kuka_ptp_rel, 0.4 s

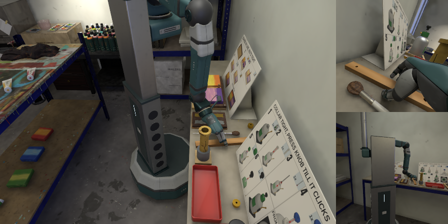R joints 93 89 96 -59 32, 64 -524 21, 30 -37 -88, -47 -86 19, 25, tips 15 19 124, 15 74 125, 6 44 74. Torso joints 898. Base. Camera -454 -963 735, 37 68 -64, 85 -52 -6

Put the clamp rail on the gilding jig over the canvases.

PTP_REL {A1 0.21, A2 -1.35, A3 -0.47, A4 5.43, A5 0.40}
GRIP(24.7)
